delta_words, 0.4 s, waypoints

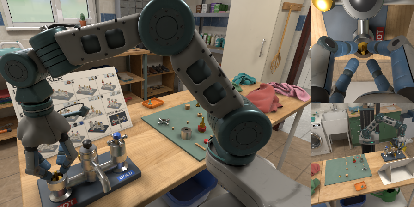R -258 355 380, 0 100 0, -17 0 -99, 30, tips 0 -24 157, 25 0 157, 0 26 158, -23 0 158. Base. Camera 478, 1 41 91, 100 -2 0

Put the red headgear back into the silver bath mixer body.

R right 11 up 68 away 8 ccw 1 open 8t500495500i504500501m500503500r494500500
